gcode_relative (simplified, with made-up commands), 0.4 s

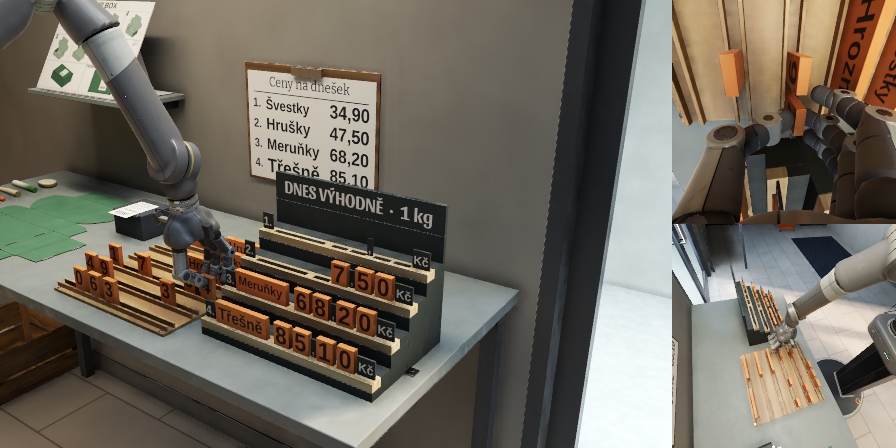R 573 -99 914, 17 5 -98, 95 24 18, 8, tips 0 -1 170, 30 39 178, 0 30 179, -30 37 178. Camera -56 -1275 1517, 61 71 -34, 76 -65 0

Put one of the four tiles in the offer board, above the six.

G91 G1 X0.3 Y0.0 Z28.1 A0.0 B0.0 C0.0 S0.0
